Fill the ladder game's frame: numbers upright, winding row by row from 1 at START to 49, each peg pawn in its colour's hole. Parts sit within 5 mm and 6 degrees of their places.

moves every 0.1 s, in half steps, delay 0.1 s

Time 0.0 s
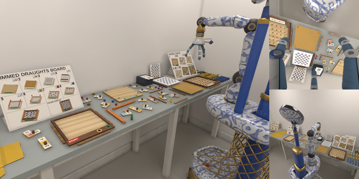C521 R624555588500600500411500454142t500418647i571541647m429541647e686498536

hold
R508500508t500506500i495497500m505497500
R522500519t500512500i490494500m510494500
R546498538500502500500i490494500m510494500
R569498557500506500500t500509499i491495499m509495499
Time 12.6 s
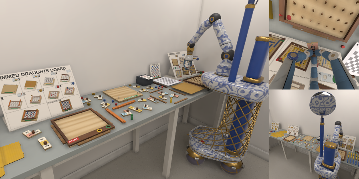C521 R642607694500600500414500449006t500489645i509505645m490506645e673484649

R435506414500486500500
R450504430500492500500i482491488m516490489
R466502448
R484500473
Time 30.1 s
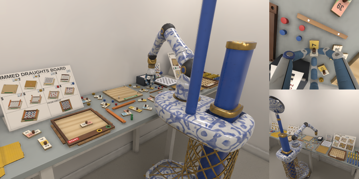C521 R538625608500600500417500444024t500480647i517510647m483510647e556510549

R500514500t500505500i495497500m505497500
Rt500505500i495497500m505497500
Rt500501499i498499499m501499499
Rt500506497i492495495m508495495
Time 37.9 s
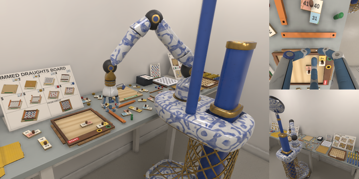C521 R472616472500600501517500401024t500480646i517510647m483510646e525494483

R554500616500520500500
R554500616500520500500
R552500615501520498500e529486543
R551500612501520498500e526490540
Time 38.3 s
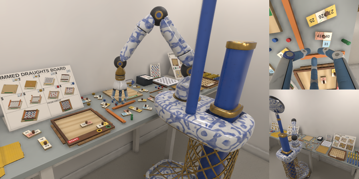C521 R483616497500600500502500400024t500480646i517510647m483510646e532489495

R552500615500522500500
R552500615500520500500
R554500616501520498500
R552500615501520498500
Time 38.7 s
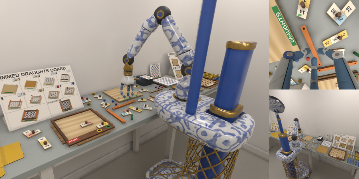C521 R493616523500600499486499401024t500480646i517510647m483510646e539488506

R550500614503520499500
R552500615502522501500
R552500615500522500500
R552500615500520500500e519516546
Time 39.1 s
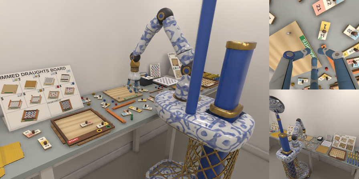C521 R505616551500600499469499405024t500480646i517510647m483510646e546490520

R553500613503518499500
R551500612503516499500
R551502612500512500500
R545504601500506500500
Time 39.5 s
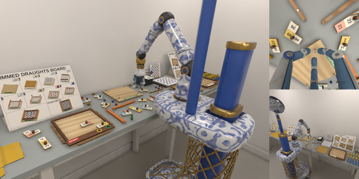C521 R515616573500600499459499409024t500480646i517510647m483510646e549493528

R537508584503504499500
R525512557
R512518527502500501500
R504516506
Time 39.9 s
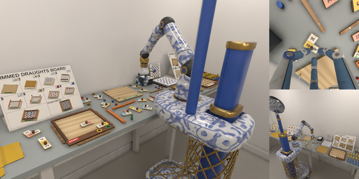C521 R521618589500600499456500410024t500480646i517510647m483510646e552499538

R500508500
R500502500
hold
hold
hold
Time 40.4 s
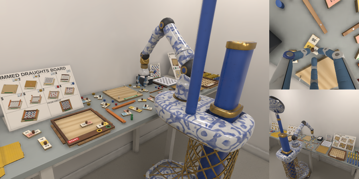C521 R522620589500600500456500410024t500480646i517510647m483510646e552501539

R494502504
R488508508
R490526507
R497538503t500502500i498499500m502499500
R499536502t500505500i496498500m507496500
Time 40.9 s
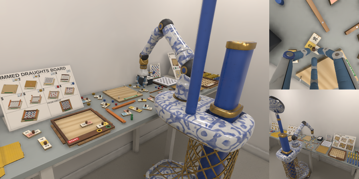C521 R520623590500600500456500410024t500480646i517510647m483510646e551503541

R500526500m504498500
R501514498t500505500i496498500m504497500
Rt500505500i496498500m504497500
Ri496498500
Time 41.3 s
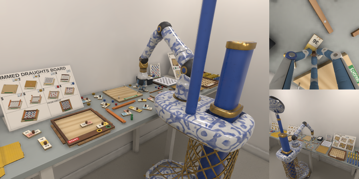C521 R520629590500600500456500410015t500485646i514508647m487508647e550506543

Rt500505497i493496496m507496496
Rt500511494i486492491m514492491
Rt500509495i487492492m513493492
Rt500509496i488493493
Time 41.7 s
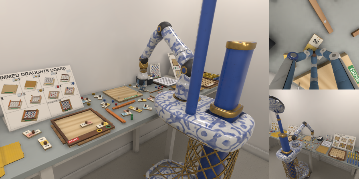C521 R520629590500600500456500410007t500489645i510506645m490505645e550506543

Rt500510495i487492492m513493492
R500496500i486492492m514492492
R500480500t500511495
R497462497i485492491m514492491
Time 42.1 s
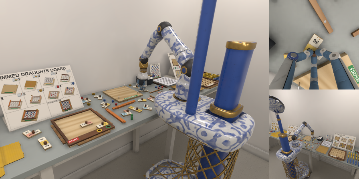C521 R520628590500600500456500410006t500489645i510506645m490505645e550506543

R481446478t500511494
R460442456500502500500
R439456431500504500500
R423474413498506499500e460476443
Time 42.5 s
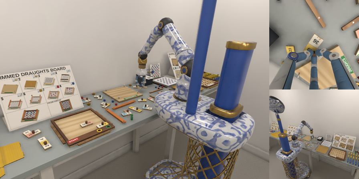C521 R516618586500600500456500410006t500489645i510506646m491505646e550499537

R415488405498508499500
R414496403500510500500
R415500405500510500500
R416500404498510499500
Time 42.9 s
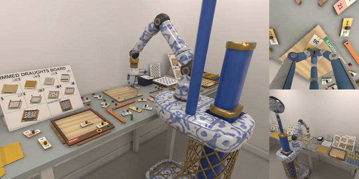C521 R498615565500600501451500413006t500489645i510506646m491505646e541495525

R414500403498510499500t500511494i485491490m515492490
R415500405500510500500
R415500405500512500500
R413498405500512500500
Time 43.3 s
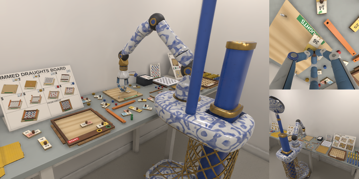C521 R481615544501600500444501417006t500489645i510506646m491505645e532496514

R413500405499510502500i484491490e454520447
R414500403499510502500
R414500403500510500500
R413498405500510500500
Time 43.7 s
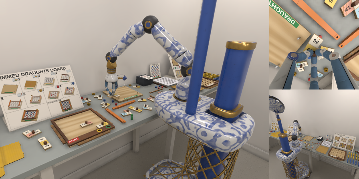C521 R460615520501600500437501423006t500489645i510506646m491505645e519503500

R415498405499510502500
R417500406499510502500
R417504406499508502500
R418512409499506502500
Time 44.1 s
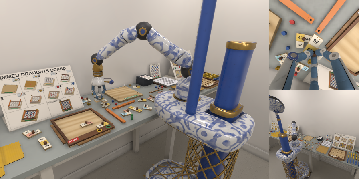C521 R444614502502600500432501427006t500489645i510506646m491505645e512510492

R438524429
R458534453
R479532478
R492528494
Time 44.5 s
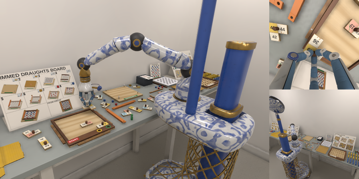C521 R430620485502600500430501429006t500489645i510506646m491505645e504525484

R499514502
hold
R500500500
hold
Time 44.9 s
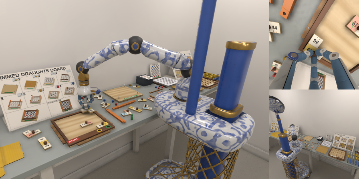C521 R430623485501600500430501429006t500489645i510506646m491505645e503526484

hold
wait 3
R502502501
R502506501501502498500
R502510501
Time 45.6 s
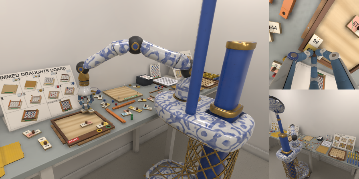C521 R430624485501600500430501429006t500489645i510506646m491505645e503526484

R500510500
R501510503
R501510503
R501510503
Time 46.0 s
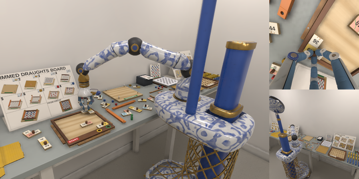C521 R430626485502600500429501430006t500489645i510506646m491505645e503528484

R501506503
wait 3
Rt500506497i492495496m508496496
Rt500499500i499500500m501500500
Ri501500500m499500500
Rt500498500i501501500m499501500
Ri502501499m498501499
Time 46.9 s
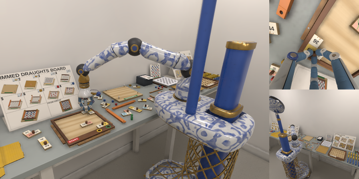C521 R430627485502600500429501430010t500487646i512507646m489507646e502529484

hold
Rt500499500
R500500500
R500490500t500494501i504502501m496502501
R500470500m495503501
R517456497t500495501i504502501
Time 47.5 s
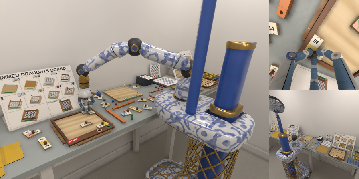C521 R430625486502600500429501430016t500484646i514509646m486508646e503527484

R545454492500498500500
R577460484500496500500t500498500e547406484
R606476477500492500500t500499500e558402482
R622488476500488500500m499500500e567408488
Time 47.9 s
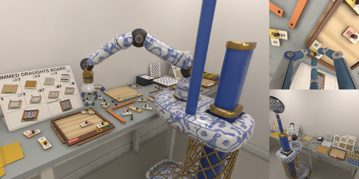C521 R439617484501600500430501428023t500480647i517510646m483510646e509514483

R630494474498486499500e568418491
R630498473499488497500
R628500474501488498500
R626500473501486498500
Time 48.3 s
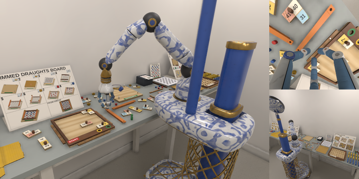C521 R466616479500600500437500422024t500480647i517510646m482510646e524496481

R625500475499488497500
R613504478499490497500
R594506481
R566510485
